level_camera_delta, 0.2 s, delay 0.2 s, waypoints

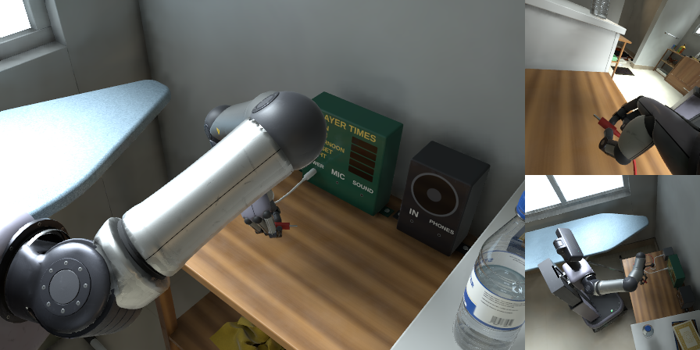R 22 638 638, 46 89 5, -1 6 -100, 2, tips 14 28 90, 15 48 92, 5 38 53, -9 36 47. Base. Camera 1473, -1 63 78, 100 1 0

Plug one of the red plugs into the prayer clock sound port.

R572522533498432487498t502508497i502492496m500499501r500500500 B500500500
